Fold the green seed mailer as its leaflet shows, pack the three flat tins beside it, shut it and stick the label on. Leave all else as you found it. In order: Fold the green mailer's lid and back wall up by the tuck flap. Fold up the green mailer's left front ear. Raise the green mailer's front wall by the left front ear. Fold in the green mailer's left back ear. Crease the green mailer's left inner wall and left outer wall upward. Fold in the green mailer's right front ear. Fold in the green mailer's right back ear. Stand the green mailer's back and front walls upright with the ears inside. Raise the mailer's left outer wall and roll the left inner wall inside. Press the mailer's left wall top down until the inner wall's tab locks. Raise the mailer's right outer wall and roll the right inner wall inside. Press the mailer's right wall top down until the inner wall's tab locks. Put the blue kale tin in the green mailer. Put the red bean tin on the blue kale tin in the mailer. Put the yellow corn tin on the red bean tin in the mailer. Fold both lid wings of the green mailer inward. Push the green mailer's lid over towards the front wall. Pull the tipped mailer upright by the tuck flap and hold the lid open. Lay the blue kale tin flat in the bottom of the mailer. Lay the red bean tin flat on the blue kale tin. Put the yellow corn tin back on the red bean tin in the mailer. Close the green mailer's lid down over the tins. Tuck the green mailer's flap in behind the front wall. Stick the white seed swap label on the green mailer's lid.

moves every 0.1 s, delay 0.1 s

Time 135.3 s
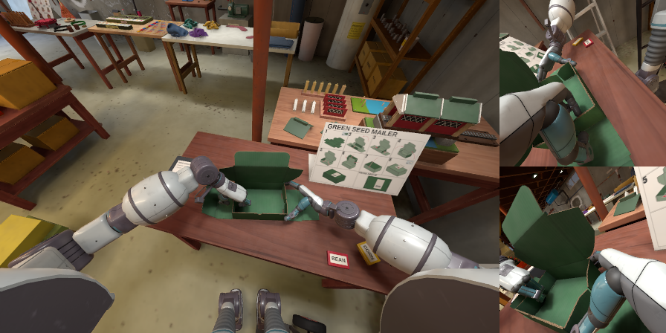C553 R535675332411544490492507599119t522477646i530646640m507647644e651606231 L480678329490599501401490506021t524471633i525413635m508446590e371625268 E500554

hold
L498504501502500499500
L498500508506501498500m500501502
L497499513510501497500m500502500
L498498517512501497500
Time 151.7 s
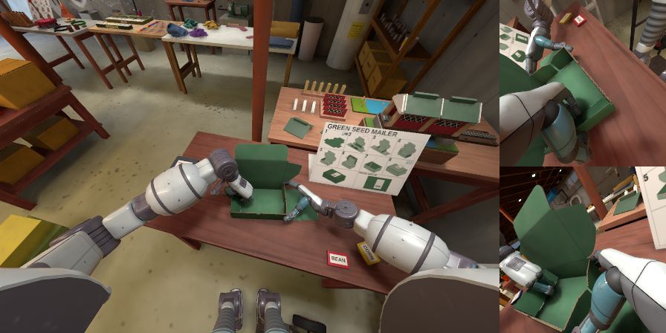C553 R534676333410543490493508599119t522474644i530649639m506649643e651606232 L481678337465593509407464509023t524471633i525409635m509446593e383628279 E500554

L498503501
Ri500499501 L498502500500500501500t500498500i500503500m500500498
Ri500498501m500497500 L497501500m500500499
Ri500498502m500498500 L498501500t500498500
Ri500497502m500499500 L497501500500500499500t500497500i500503500m500500499
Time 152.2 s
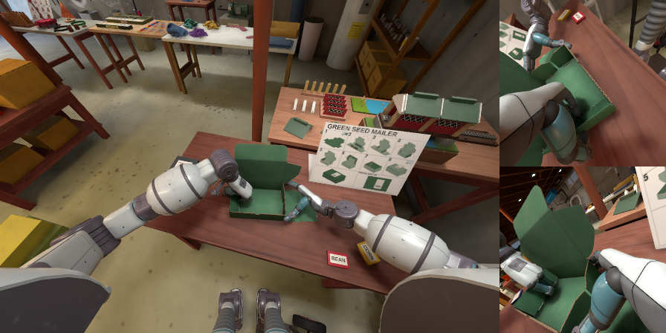C553 R534676333410543490493508599119t521473644i529648639m506646644e651606232 L480679337463593509408463509020t524470633i525413635m509446590e383628279 E500554

Rt500501500i500497502m500501500 L497502500
Rt500501500i500497502 L497502500t500496499i500504499m500500498
Ri500498502m500502500 L498502500t501495499i501505499
Rt500498500 L498501500500500500500
Rm500502500 L499501500t501495499i501506499m500500499
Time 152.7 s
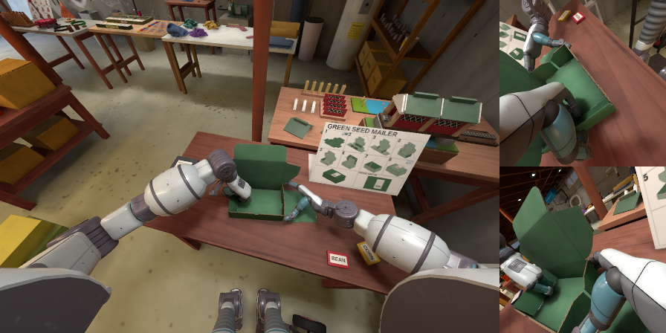C553 R535676333410543490493508599119t521475644i529644642m506647644e651605232 L479680337464593509407464509018t524468633i525414635m509446588e382628278 E500554

Rt500498499 Lt500494498i501506498
Lt500493498i501507498m500500499
Lt500492498i501507498
Li501507498m500500499
Lt501491498i501507498m500500499
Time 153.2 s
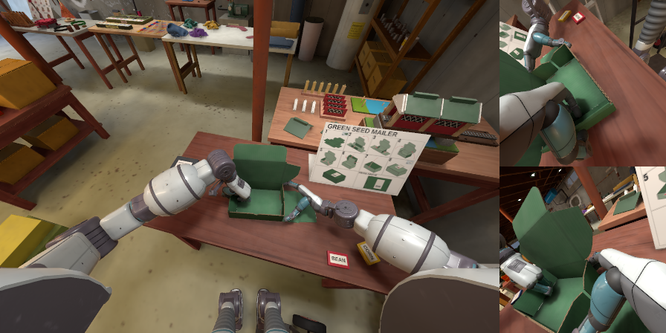C553 R535676333410543490493508599119t521473643i529644643m506649644e651605232 L479680337465593509407464509015t524467633i526417634m509446587e382628278 E500554

Lt501491497i501508498
Lt501490497m500500499
Lt501489496i501509497m500500499
Rt500496498i500502499m500502498
Rt500495498i500504499m500501498 Lt501489496i502510496m500500499
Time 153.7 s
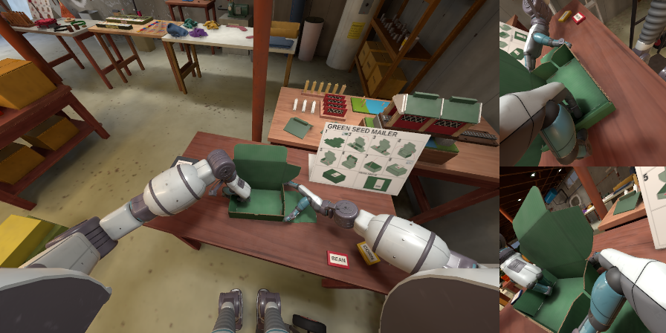C553 R535676333410543490493508599119t521473643i529644643m506649644e651605232 L479680337465593509407464509012t524465632i526418634m509446585e381628278 E500554

Rt500495498
Ri500503499 Lt501488496i502511496m500500498
hold
Rt500499499 Lt501487496i502511496
Lt501486495i502511496
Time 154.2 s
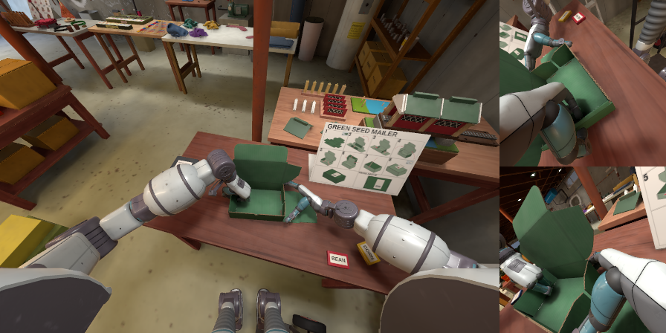C553 R535676333410543490493508599119t521467641i529648641m506650642e651605232 L479680338465593509407464509010t525463632i526421634m509445583e381628278 E500554

hold
Lt502485494i502512495m500499499
hold
Lt502484494i502513495m500500498
hold
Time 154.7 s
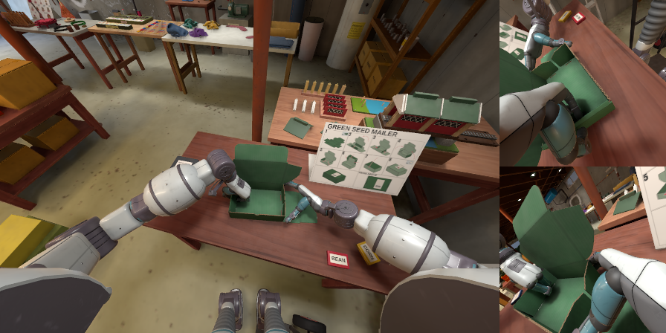C553 R535676333410543490493508599119t522467641i529648641m506650642e651605232 L479680338465593509407464509009t525462632i526422634m509444582e381628278 E500554

Lt502483493i503513494
hold
Rt500498499i500501499m499501499 Lt502482493i503514494m500500499
R502500501t500495496i500505496m499504496
R504499502t500492492i500508493m500508493 Lt502481492i502515493
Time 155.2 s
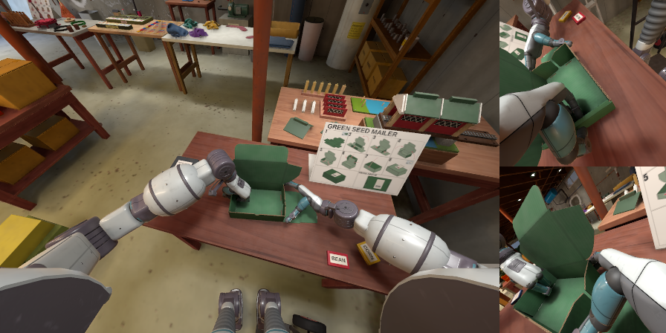C553 R535676333410543490493508599119t521466640i530649641m506650641e651605232 L479679338465593509407464509007t525461632i527423634m509444581e381628278 E500554

R505498503t500493492i500508492m500508493
R507498502
R516499498m500502498 Lt503480491i503515492m500500498
R527499494
R538495491e508487476
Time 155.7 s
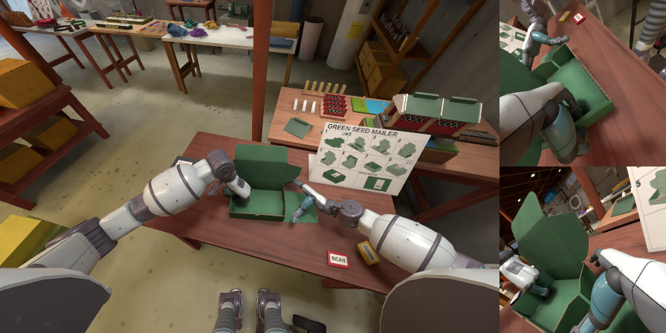C553 R540675333410543490493508599119t521458632i530658632m506659634e652605230 L479679337465593509407464509007t525461632i527424634m509444580e381628278 E500554

R544489489500499499500e513477477
R537480485503495494500e522459489
R525472481506491487500e529441504
R513466478508488481500e530428514
R506464476508486478500e526423519
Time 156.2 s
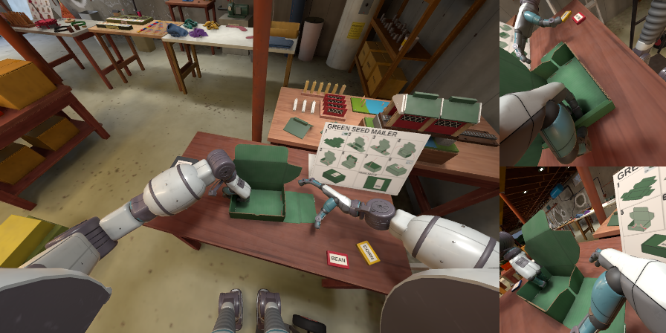C553 R558666325418556486485504599119t521458632i530658632m506659634e661587223 L479679337465593509407464509007t526461632i528424634m509444580e381628278 E500554

R502467478508486479500e519430519
R502474481506488482500e512441518
R502476485506490485500
R501484491504493491500
R499494496
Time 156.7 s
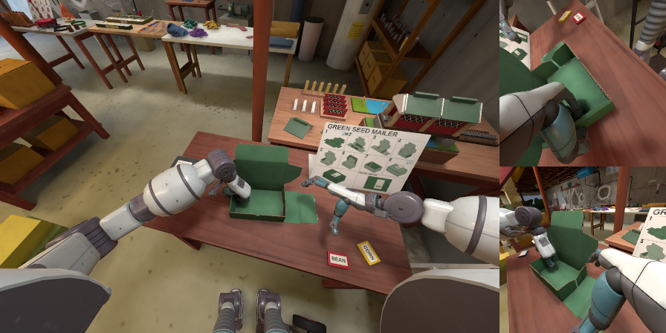C553 R561651314445581481465499594119t521458632i530658632m506659634e670551232 L479679337465593509407464509006t526460632i528425633m509443579e381628278 E500554

hold
hold
hold
Rt500502502i499497504m500493503
Rt501509509i496489511m500461508
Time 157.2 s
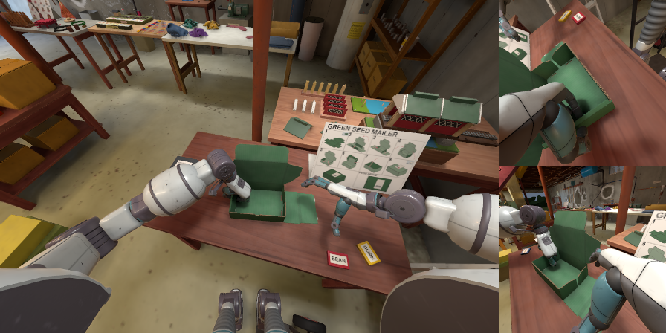C553 R561651313446582480464499593119t521458632i530658632m506658634e670549233 L479679337465593509407464509006t526460632i528425633m509443579e381628278 E500554

Rt501518515i494480516m501417491
Rt497524517i494479515m502413468
Rt500519512i496482510m502440454
Rt502511505i498489505
Rt501504502
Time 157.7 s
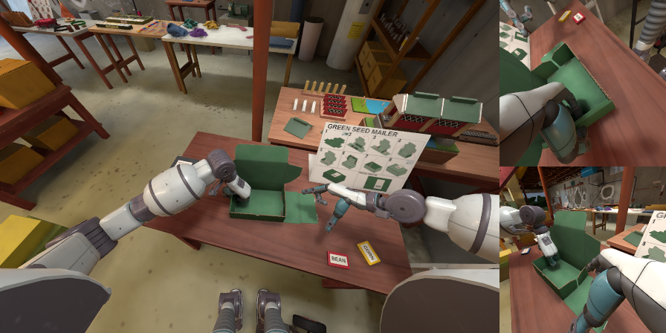C553 R561651314446582480464499593091t521483651i522632652m508558602e670549233 L479679337465593509407464509006t526460632i528425633m509443579e381628278 E500554

Rm501498495
R499500500t499504501i499498500
R493501500503497497500t500507502i500495501
R486502501506495495500t500510502i500493501
R482502502508494494500t500511501i500494500
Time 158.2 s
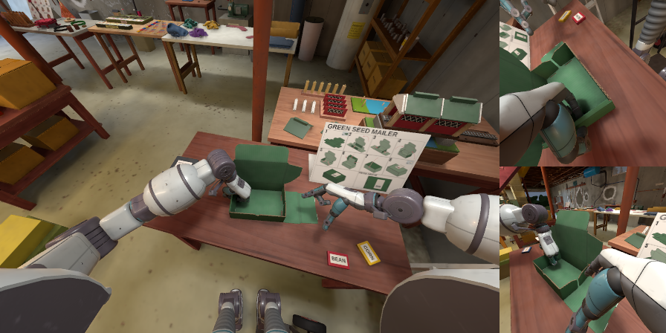C553 R559651313449584481461498592076t522490653i522620656m509555593e670551232 L479679337465593509407464509006t526460632i528425633m509443579e381628278 E500554

R482502502508493493500t500510500i500495498
R481501502508493493500i500498498
R481501502508494494500t500504499
R481501502509494494500t500506500i500497499
R481502501509493494500t500509500i500493500
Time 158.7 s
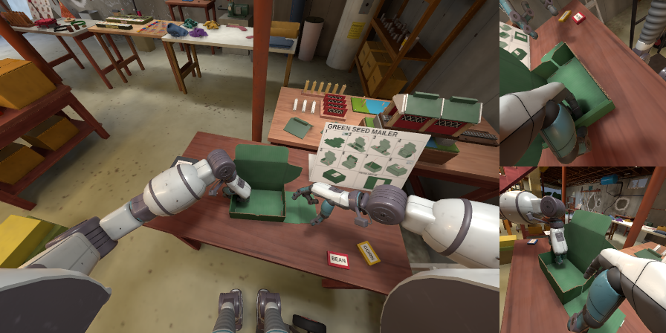C553 R549652315461591488450490586060t522503653i522612655m509555593e667568230 L479679337465593509407464509006t526460632i528425633m509443579e381628278 E500554

R480502501508493494500t500509498i500490496e490531501
R480501502508493493500t500510492i500489490
R480500502508494493500t502510486i502490485
R480501501508494494500t502510482i502491485
R479501501508493494500t502507487i503492490
